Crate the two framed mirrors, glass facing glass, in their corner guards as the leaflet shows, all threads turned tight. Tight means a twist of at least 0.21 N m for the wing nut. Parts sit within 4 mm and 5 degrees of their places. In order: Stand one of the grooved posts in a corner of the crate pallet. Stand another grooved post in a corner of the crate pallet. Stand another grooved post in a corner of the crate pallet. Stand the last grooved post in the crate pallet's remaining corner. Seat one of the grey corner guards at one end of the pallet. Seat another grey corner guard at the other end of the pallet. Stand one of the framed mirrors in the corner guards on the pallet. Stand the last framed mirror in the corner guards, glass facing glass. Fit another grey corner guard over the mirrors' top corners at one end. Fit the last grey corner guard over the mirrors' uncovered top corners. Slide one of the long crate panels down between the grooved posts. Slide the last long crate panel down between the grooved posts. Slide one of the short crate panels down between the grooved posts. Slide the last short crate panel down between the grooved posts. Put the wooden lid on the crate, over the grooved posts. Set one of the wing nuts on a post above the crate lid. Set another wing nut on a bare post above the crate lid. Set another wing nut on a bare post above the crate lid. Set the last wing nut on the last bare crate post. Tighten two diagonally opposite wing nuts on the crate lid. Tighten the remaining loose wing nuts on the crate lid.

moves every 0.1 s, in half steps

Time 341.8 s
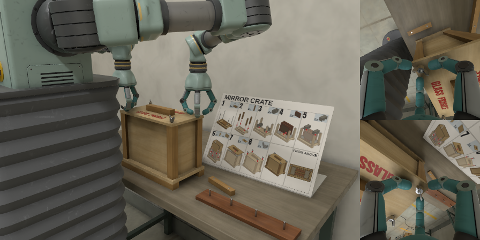C516 R516562488500600500587500450036t500473632i523513632m477513632e540485424 L450561509499600500548500588037t500526633i523487633m477486632e399499557

R498496499500360500500 L501498498501358498500
R498498499500368500500 L501498498501356498500
R498496499500408500500 L501498498500356500500
R498498499500454500500 L499498497500356500500
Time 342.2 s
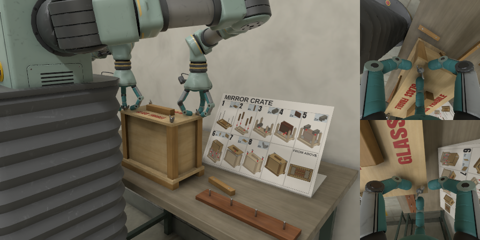C516 R516562488500600500598500518036t500473632i523513632m477513632e539481424 L450561509500600500463500593037t500526633i523487633m477486632e399507556

L499498497500358500500
R498498499500498500500 L498498499502366501500
L501498498502406501500
L501498498500452500500
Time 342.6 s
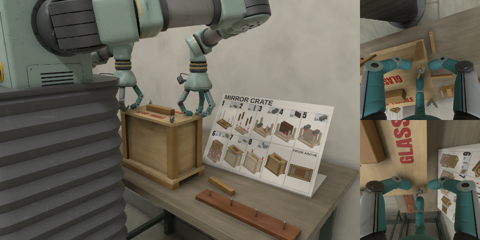C516 R516562488500600500598500521036t500473632i523513632m477513632e539481425 L450561509500600500411500546037t500526633i523487633m477486632e399515555

L499498497500486500500
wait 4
L498498499
hold
hold
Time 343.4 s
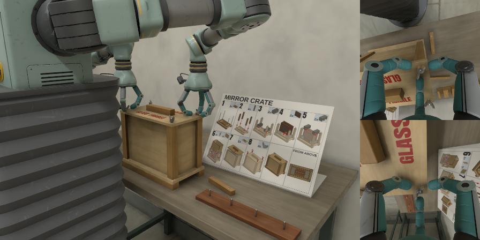C516 R516562488500600500598500521036t500473632i523513632m477513632e539481425 L450561509500600500410500543037t500526633i523487633m477486632e399515555

R501496498500508500500t500505500i496498500m504498500 L499500502t500496500i496502500m504503500
R501496498500514500500 L499500504
R501496498500514500500i496498500 L499500502500502500500i495502500m504503500
R499498497t500503500i496498500m504498500 Lt500497500i495503500m504502500
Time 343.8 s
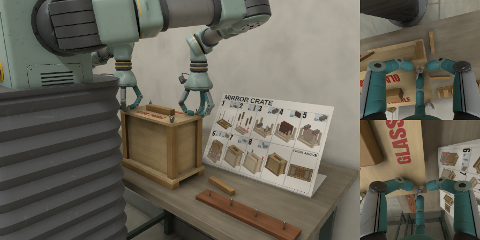C516 R517561488500600500599500514028t500478632i519511632m481511632e539481425 L450561510500600500410500544029t500523633i519489633m481489632e398515555

R499498497500504500500t500503500i496498500m504498500 Lt500497500i496503500m504502500
Rt500503500i496498500m504498500 Lt500497500i496503500m504502500
R499498497500502500500t500503500i496498500m504498500 L498498499500502500500t500496500i495503500m504502500
R499496497500502500500t500504500i496498500m504497500 Lt500496500i495502500m504502500
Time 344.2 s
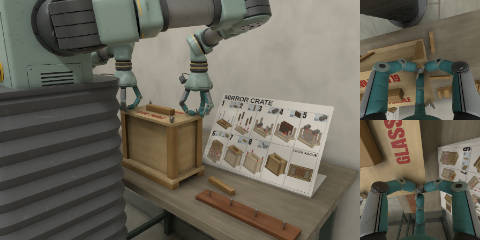C516 R517562488500600500599500513019t500482633i515508633m485509632e539481424 L450561510499600500411500545019t500519633i514492633m485491633e399515555

R499496497500504500500t500504500i496498500m504497500 L498498499500504500500t500496500i495502500m504502500
R498496499500506500500t500504500i496498500m504497500 L498496499500506500500t500496500i500500499m504503500
R498498499500518500500t500499500i496498500m504498500 L498496499500518500500t500496500i500500499m500500499
R498498499500534500500i496498500m504498500 L498498499500534500500t500495500m500500499
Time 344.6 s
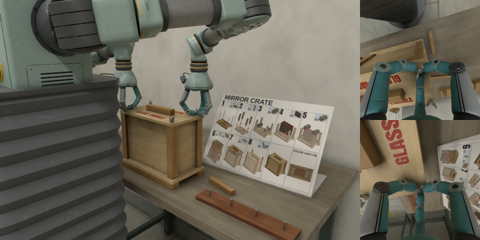C516 R517561488500600500600500506012t500483633i511506633m489507633e539481424 L450561510499600500414500551014t500514633i513492633m486493633e399515555

R499498497500566500500i500500499m504497500e503520497 L499498497500572500500t500498498i495503497m505502497
R498498495500596500500i501500500m504497500 L500498496500608500500t500494495i488508492m512506492
R496500494500618500500m505496499 L498498495500632500500t500490492i482511486m519509487
R493498495501626498500m505495499 L495496496498640499500t500491493i483510487m517507488
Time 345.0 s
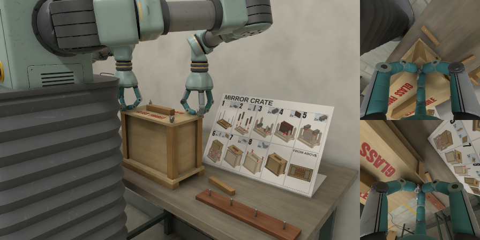C516 R517561487500600500587500450011t500482633i511506633m493507634e540484423 L450562510499600500461499592008t500512632i511492632m490498630e399509556

R493498497500628500500t500504498i496498498m503495496 L495496496498642499500t500490492i483511486m514503491
R494498498500626500500t500510494i489494492m509492490 L494496498498644499500i483512485
R494498500500626500500t500514491i484491487m514488484 L494496498500644500500m515502491
R494496500501628498500t500514491i486492487m515488484 L494496500500642500500t500490492
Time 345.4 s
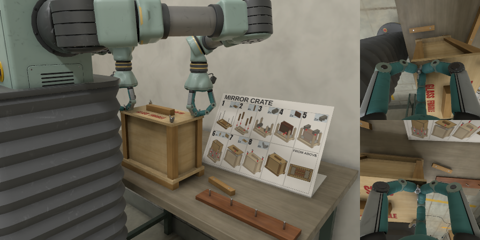C516 R516562487499600500527500404007t500484632i508505631m495507632e540489422 L450562509499600500546500589008t500512631i511492632m490498630e399501557

R494496500501628498500t500510494i490494492m510490490 L494496500500642500500
R496496500500628500500t500510494i489494491m510489489 L493496502498642499500
R496496500500628500500i490494492m509490490 L495496502498644499500i484513485m515501491
R497496503500624500500t500511493i488493490m511489488 L494496504500642500500
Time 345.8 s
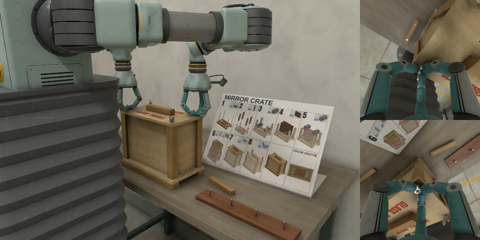C516 R516562487500600500452500412007t500484632i508505631m495507632e541494422 L450562509500600500598500521008t500512631i511492632m490498630e400493557

R497496501500608500500t500512492i487492489m512488487 L494496504500642500500
R499496502500588500500t500513491i486492488m513487485 L496496505500642500500m516500492
R499496502500572500500m513487486 L496496505500644500500
R500496500500568500500 L498496506500644500500
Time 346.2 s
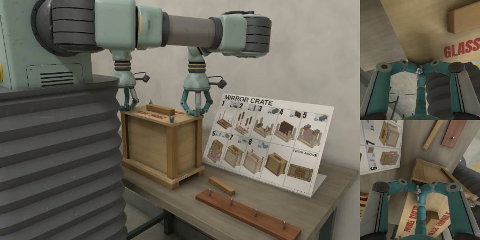C516 R515562488500600500414500450006t500484632i508505631m495507632e540498422 L449562509499600500579500439008t500512632i512492632m490498631e401486557

R502496501500566500500 L499496504500642500500
R502496501500566500500 L500496504500642500500i484514485m515499492
R502496501500566500500 L501496503500642500500
R500494500500566500500 L502496501500644500500e510454491
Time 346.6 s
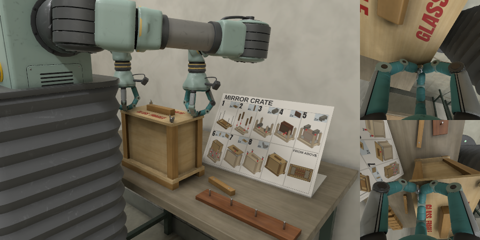C516 R515562488500600500401500488006t500484632i508505631m495507632e540501422 L449562510499600500504500400008t500512632i512493632m491497631e403479555

R500494500500566500500 L503496499498644499500
R501494498501566498500 L501496498498644499500
R501496498503566499500 L501496496498642499500t500489491i484514484m514499492
R501494498503566499500m512486486e496528499 L501496496500644500500
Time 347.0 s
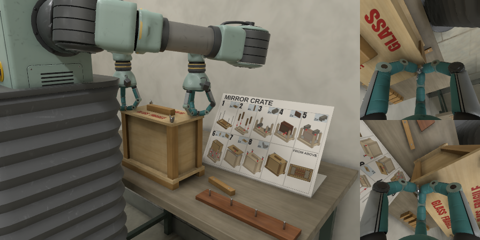C516 R515562488500600500404500528006t500484632i508505631m496507632e540504422 L450562511500600500426499433008t500512631i512493632m491496631e404471553

R501494498502566501500 L502496494500644500500t500491492i485513486m512497494
R501494498500566500500 L500496494500644500500t500490492i484514485m513498494
R501494496500566500500 L501496492500644500500i483514484m514498493
R501494496500568500500 L499496491500636500500
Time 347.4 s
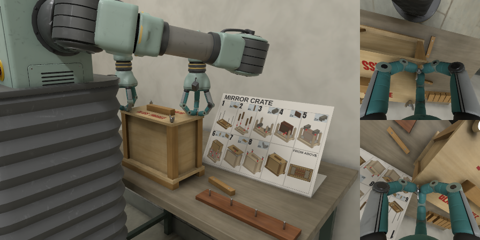C516 R515562489500600500423500564006t500484632i508505631m495507632e539508422 L450562511500600500401500514008t500512631i512493632m491496631e407466551

R501494496500568500500 L498496493500594500500
R501494496500566500500 L497496492500548500500
R501494496501566498500
R502494494501566498500m511485486
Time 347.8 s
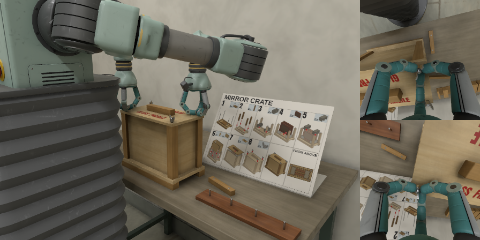C516 R516562489500600500455500589006t500484632i508505631m495507632e538511423 L450562511500600500410500544008t500512631i512493632m491496631e408463550

R500494494501566498500
R500494494500566500500
R500494494500566500500
R500494496500566500500 Li483514483m513499494
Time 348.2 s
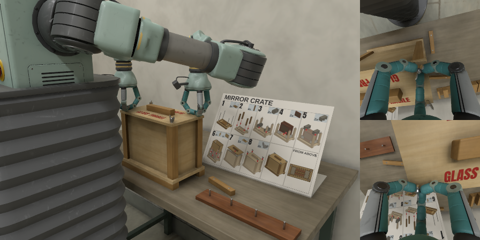C516 R516562489500600500494500600006t500484632i508505631m495507632e538515423 L450562510500600500410500544008t500512631i512493633m492495631e408463550

R500494496500566500500
R500494496500562500500
R500494496500544500500
R498494495
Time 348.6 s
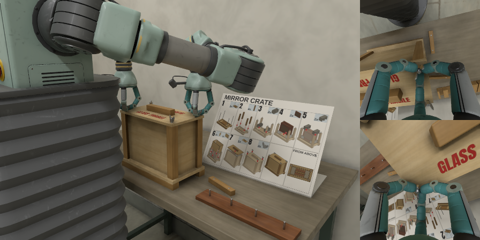C516 R517562489500600500527500596006t500484632i508505631m495507632e537517423 L450562510500600500410500544008t500512631i513493633m492495631e408463550

hold
hold
hold
R496494494500492500500t500507496i492495494m507493494 L496496494500492500500t500495496i490507492m506500497
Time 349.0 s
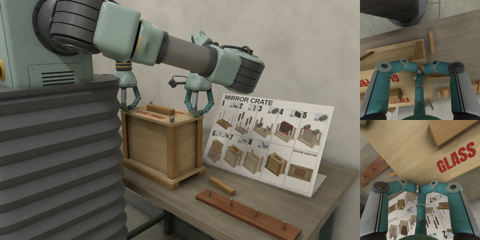C516 R517562489500600500528500596006t500484632i508505631m495507632e537518423 L450562510500600500410500544008t500512631i513494633m492494631e408463550

R497494492500486500500t500500501i499500500m501500500 L497496492500486500500t500500501i499500500m500501500
R497494492500480500500t500498500i501501500m499501500 L497496492500482500500t500502500i501499500m499500500
R496496494500478500500t500497500i502501500m497501500 L497496492500480500500t500503500i502498500m497499500
R496496494500478500500t500496499i503501499m497500499 L496498494500478500500t500504499i503498500m497498500
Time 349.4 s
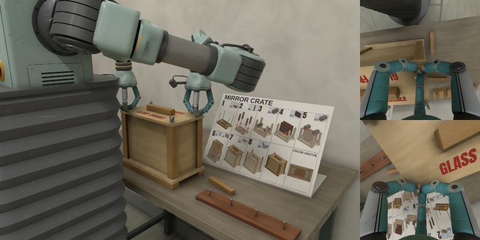C516 R516561489500600500518500598012t500482632i510507632m493509633e537517422 L450562510500600500406500534013t500515632i515493633m490494632e408463550

R498498495500478500500t500492500i509504500m489504499 L498498495500478500500t500508500i506496500m491494500
R497496497500476500500t500490500i513507500m482506498 L498498495500474500500t500514502i508495500m486492500
R499498497501468498500t500494500i511506501m481506498 L497498497500466500500t500515502m489494500
R498498499501446498500t500498500m483504499 L498498499500446500500t500509501m494497501
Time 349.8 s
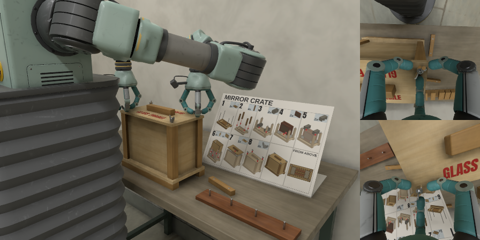C516 R516561488500600500501500600037t500473632i521512632m477515631e537516422 L450562510500600500402500518037t500529633i522488633m478487632e407465550

R498498499500422500500m496500501 L498498499500420500500t500501500i502498500
R496496499500394500500m502498501 L497498501500392500500t500497500
R496496499500376500500m505498501 L497498501500372500500t500496499e492526510
R497498497500364500500 L497498501500362500500
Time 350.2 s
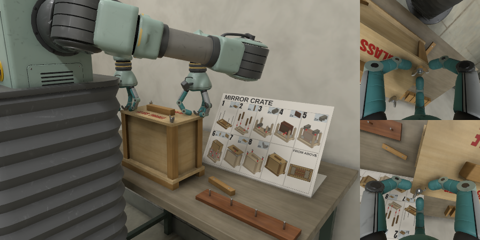C516 R516561488500600500441500580038t500473632i523513632m476514632e539511422 L450562510500600500411500454038t500527633i523487633m477486633e406468552

R497498497500362500500 L496498499502358501500
R497498497500360500500 L496498499502358501500
R497496497500360500500 L496498499500356500500
R497496497500360500500 L496498499500356500500
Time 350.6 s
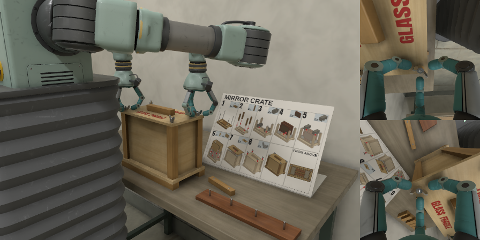C516 R516562488500600500400500508037t500473632i523513632m477514632e540503422 L450562510500600500479500402037t500526632i523487633m477486633e404474554

R499496497500360500500 L496498499500356500500
R499496497500360500500 L496498499502358501500
R500496496500360500500 L496498499503358499500
R500498496500360500500 L497498497503358499500
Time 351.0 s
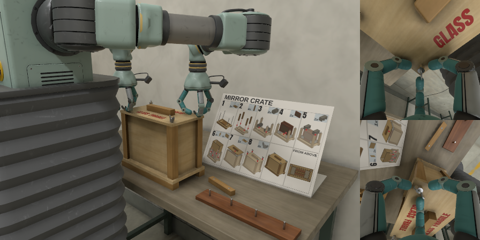C516 R516561488500600500429500430037t500473632i523513632m477514632e540497422 L450562510500600500561500421037t500526632i523487633m477486633e402481556

R500498496500360500500 L497498497501356498500
R501498498502360501500 L497498497500356500500
R501496498502360501500 L497498497500356500500
R500498500500360500500 L498498495500358500500
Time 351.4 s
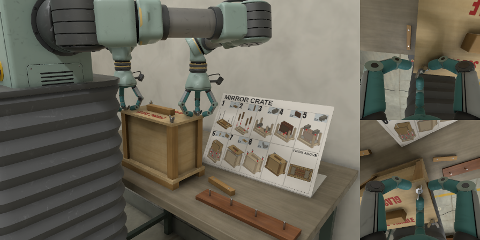C516 R516561487500600500507500400037t500473632i523513632m477514632e541491422 L449562510500600500600500497037t500526632i523487633m477486633e400489557

R501496498500362500500 L500498496502358501500
R500498500500360500500 L500498496502356501500
R500496500500360500500 L500498496502356501500e497538501
R500496500500360500500 L500498496500356500500
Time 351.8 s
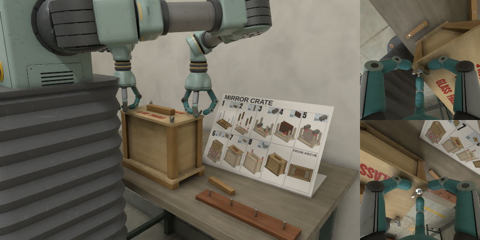C516 R517561488500600500580500440037t500473632i523513632m477514632e540485423 L450562509499600500566500575037t500526632i523487633m477486633e399497557

R498496499500360500500 L499498497500358500500
R498498499502360501500 L501498498500358500500
R498498499500368500500 L501498498502356501500
R498498499500408500500 L501498498502356501500
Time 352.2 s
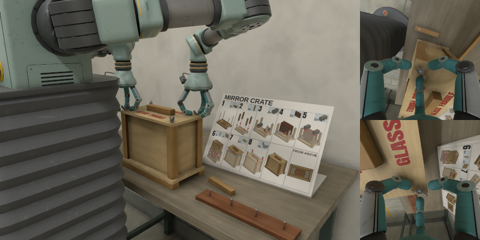C516 R517561488500600500598500518037t500473632i523513632m477514632e539481424 L450562509500600500485500599037t500526632i523487633m477486633e399504557

R498496499500454500500 L501498498502356501500
L500498500500358500500
L500498500500366500500
R499498497500500500500 L498498499500406500500
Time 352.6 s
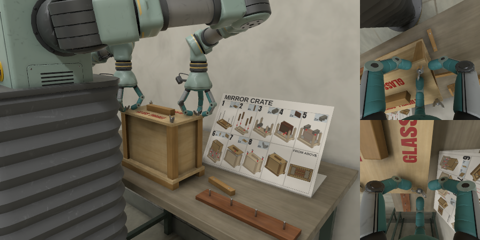C516 R517561488500600500596500529037t500473632i523513632m477514632e539480425 L450562510500600499416500554037t500526632i523487633m477486633e398513555

L499498497502452501500
hold
L499498497
hold
Rt500504500i497498500m503498500 Lt500497501i496502500m504503500
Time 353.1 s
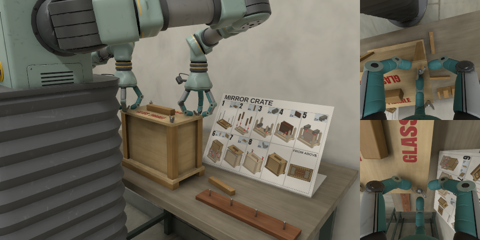C516 R517561488500600500596500529037t500473632i523513632m477514632e539480425 L450562510499600500410499544037t500526632i523487633m477486633e399515555

Ri496498500m504498500 L498498499500504500500t500496501i495503500
R498498495t500504500m504498500 L500498500500508500500t500496500m504503500
R498498495500502500500t500501500i496498500m504498500 Lt500496500i495503500m505503500
Rt500498500i496498500m504497500 L501496498501506498500t500497500i495503500m505503500
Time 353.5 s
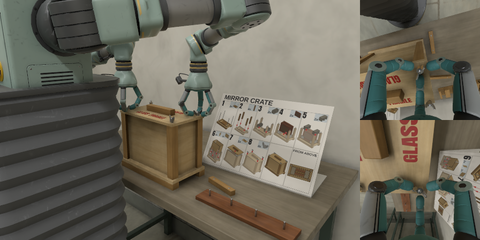C516 R517562488500600500596500529029t500477633i519511632m481511632e539480424 L450562510499600500411499547027t500522633i518489633m482490633e399514555

Ri496498500m504497500 Lt500497500i495503500
R498498499500502500500i496497500m504497500 Lt500496500i495503500m505503500
Ri496497500m504498500 Lt500496500i495503500m502501500
Ri496497500m504498500 L498498499500502500500t500496500i495503500m500500499
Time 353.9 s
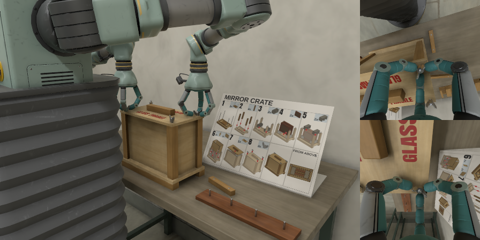C516 R517562488500600500596500528023t500475633i514508632m485508632e539480425 L451561510500600500412500548016t500518633i513493633m486492633e399514555

R499496497500504500500i496498500m504498500 L497498497500504500500t500495499i495503499
R499496497500508500500i496498500m504498500 L497498497500508500500t500495499i500500499
R499496497500518500500i500501500m504498500 L498498499500516500500t500498498i496503496m505502497
R497498497500532500500i501500500m504498500 L498498499500534500500t500494495i489507491m512506492
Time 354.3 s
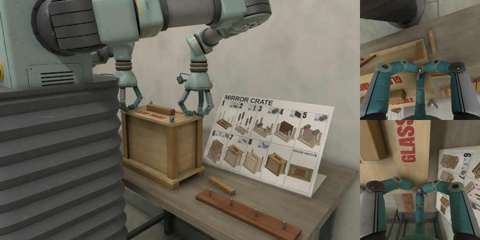C516 R517561488500600500597500523018t500475633i512507633m489506633e539480424 L450562510500600500415500552014t500514633i511493633m484492633e399514555

R497498497501566498500t500503500i498499499m501500500 L499498497500570500500t500492494i486509489m515508490
R497498497501598498500t500507498i493496496m504497496 L499496497500606500500m513506492
R497498497500622500500t500511495i487493491m510494491 L499496497500630500500t500492495i486509490m510503495
R495498496500630500500t500514492i482491485m515490485 L499496497500640500500m510502495
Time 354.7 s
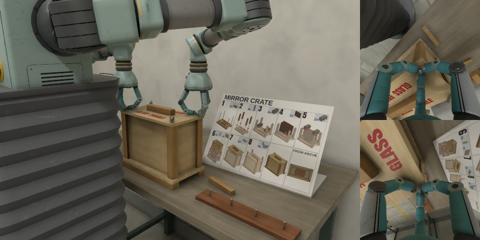C516 R517562488500600500596500472013t500479632i512505632m491506632e540483424 L450562509500600500454500589009t500514632i510493632m489496630e399508556

R495498496500632500500i482492485m516490485e504532495 L497496497500642500500t500491494i484510487m511503493
R493496497500630500500t500508495i482494486m515490486 L497496497500642500500t500490493i483511486m513503492
R494496500502630501500i482495487 L497496497498642499500t500489492i482512484m514504490
R494496500503630499500 L496496499498642499500m514504491
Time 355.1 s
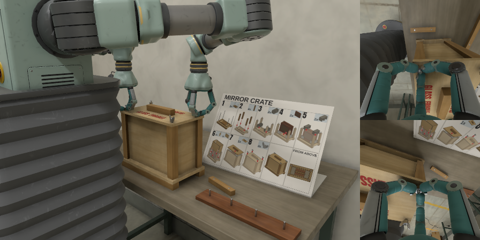C516 R517562487499600499547500412010t500484630i511502631m491506631e540488423 L450562509499600500538500592009t500513632i511493633m489496631e400500557

R494496500501630498500 L496496499498642499500
R495496502501630498500 L498496499501640498500m514503491
R495496502500630500500 L498496499500640500500
R497496503501632498500 L498496499498642499500
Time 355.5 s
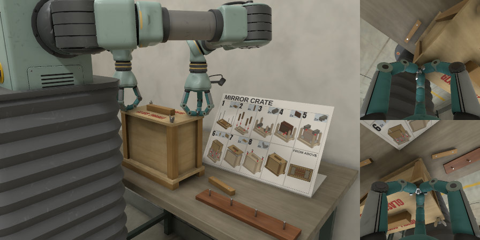C516 R516562487499600500470499405010t500484630i511502631m491506631e541493422 L450562509499600500595500531009t500513631i511493633m490496631e401492557

R497496503501632498500 L498496499498642499500
R499496504501628498500 L498496499498642499500
R499496504501608498500 L498498499498642499500
R501496503501588498500 L498498499498638499500i483514484e509456493
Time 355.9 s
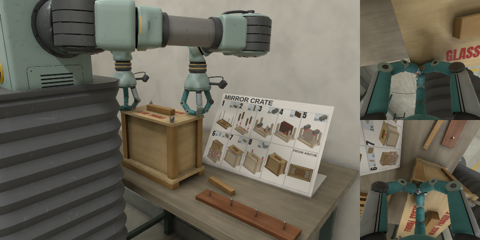C516 R516562487499600500412499452010t500484630i511502631m491506631e541498422 L450562510499600500585501448009t500513631i511493633m490495631e402485557

R501496503501572498500i482497487m516491486e496524505 L498496499498618499500
R502496501501566498500 L498496499500594500500
R502496501501566498500 L498498499500578500500i483514483m515502490
R502496501500566500500 L498498499500574500500
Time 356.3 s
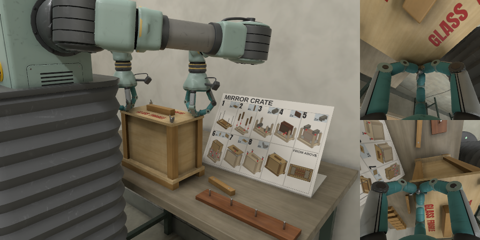C516 R516562488500600500400500493009t500484630i511502631m491506632e540502422 L450562510500600500537500407009t500513632i510493633m489496631e403479555

R502496501500566500500 L498496499498572499500
R502496501498566499500 L498496499498572499500i484515483m515500491
R503496499499566497500 L500496500500572500500
R503496499498564499500 L500496500500570500500i484517482m516497491
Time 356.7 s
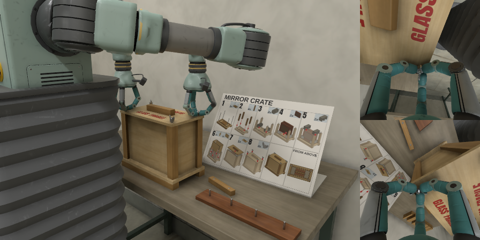C516 R516562488500600500406500533009t500484630i511502631m491506632e540505422 L450562510500600500494500400009t500512631i509491633m488499631e403476555

R503496499500550500500 L500496500500556500500
R503496497500536500500 L500496500500540500500
R503496497500526500500 L500496500499528502500i485518483m517495492
R503496497498524499500i482498487 L498496499499526502500
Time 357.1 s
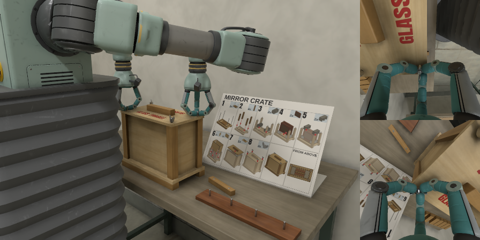C516 R516562488499600501417499556009t500484630i511502631m491506632e539507422 L450562510500600500467500406009t500512631i509491633m488499631e404474554

R503496499498522499500 L499498497499526502500t500491493i485519482m517493491
R503496499498522499500 L499498497500526500500
R503496499500520500500 L499498497500524500500i485520482m517492492
R503496499500522500500 L499498497500524500500
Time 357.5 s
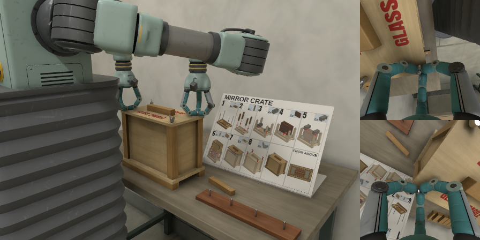C516 R516562488500600500426500567009t500484630i511502631m491506632e539508422 L450562510500600500453500412009t500512631i510491633m488499631e404473554

R501496498500522500500 L499498497499524502500i486521482m518491492
R501496498500522500500 L497498497499526502500
R501496498500520500500 L497498497499526502500
R501494498500520500500 L497498497500526500500i486522481m517491492
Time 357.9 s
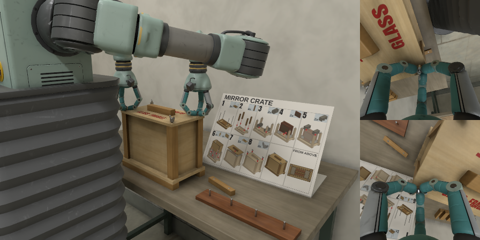C516 R516562488500600501436499577009t500484630i511502631m491506632e539509422 L450562510500600500441500419009t500512631i510491633m488499631e405472553

R501494498498522499500 L497498497499526502500
R501496498498522499500 L497498497499526502500
R501496498500522500500 L497498497499526502500
R499498497500492500500 L499498497501492498500
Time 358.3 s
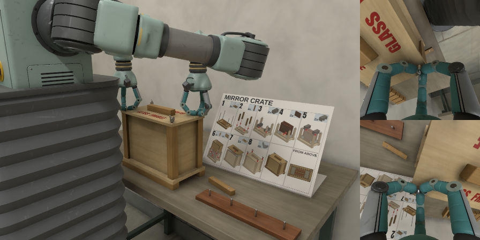C516 R516562488500600500447500584009t500484630i511502631m491506632e539510422 L450562510500600500430500429009t500512631i510490633m488500631e405471553

hold
hold
L499498497
hold
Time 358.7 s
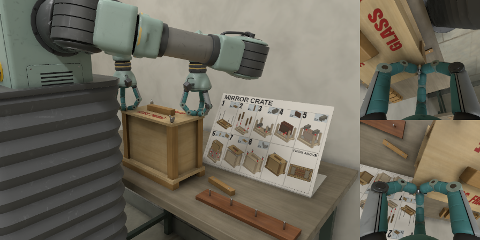C516 R516562488500600500441500581009t500484630i510503631m490506632e539510422 L450562510501600500436501423009t500512631i511491633m489499631e404471553

R501496498500512500500t500503498i487501493m513495491
R503496499500534500500t500504497i486500491m515494489
R503496499499554502500t500505496i484499490m517492487
R503496499497564501500t500507496i482497488m518491485
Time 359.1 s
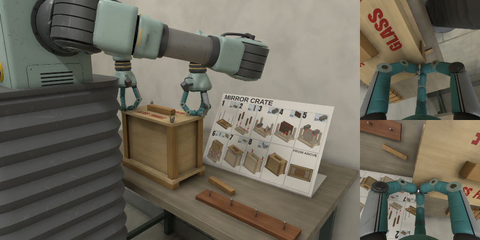C516 R516562488500600501455500589010t500484630i510503631m490506632e539511422 L450562510501600500436501423009t500512631i511491633m489499631e404471553

R503496499499566502500
R501496498500568500500
R501496498500568500500t500506495
R501496498500568500500
